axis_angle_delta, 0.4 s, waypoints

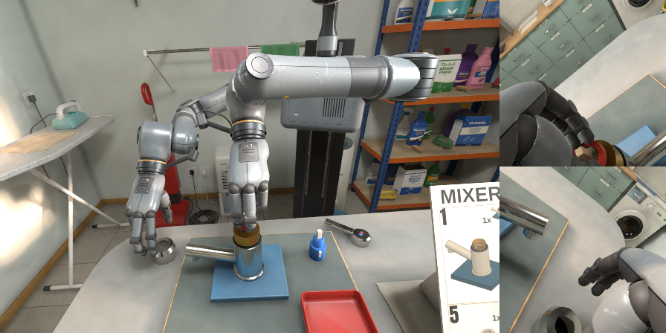R 675 -286 73, 2 0 -100, 97 23 2, 87, tips 16 -5 124, 28 98 125, 6 98 125, -13 40 66. L 668 -72 172, 1 1 -100, -92 -39 -1, 20, tips 17 -29 122, 25 -63 124, 6 -67 124, -13 -40 60. Base. Camera 985 70 453, -82 -33 -46, -35 94 -4

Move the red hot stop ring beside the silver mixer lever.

right position: -0.2 0.0 1.1; thumb: 0.0 0.0 0.0; index: 0.0 0.0 0.0; middle: 0.0 0.0 0.0; ring: 0.0 0.0 0.0
left position: -1.1 1.6 4.1; gripper: 0.5; thumb: 0.1 -1.0 -0.3; index: -0.1 0.6 -0.2; middle: 0.0 1.0 -0.3; ring: 0.0 -0.1 -0.2
